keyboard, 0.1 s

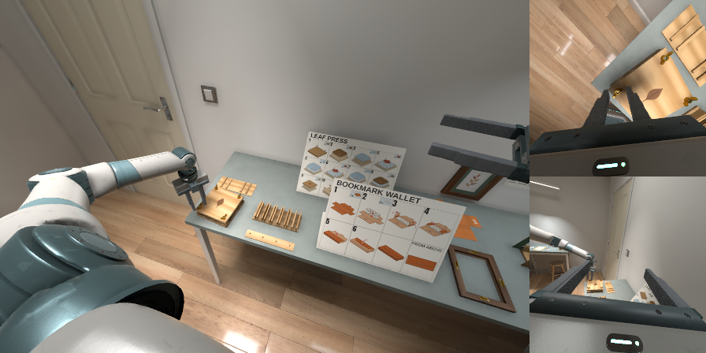R 376 258 393, -78 10 62, 62 0 78, 128. L -290 759 603, 1 100 0, 81 0 58, 40. Base. Camera 833, 0 70 72, 100 0 0

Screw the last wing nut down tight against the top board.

L> q12
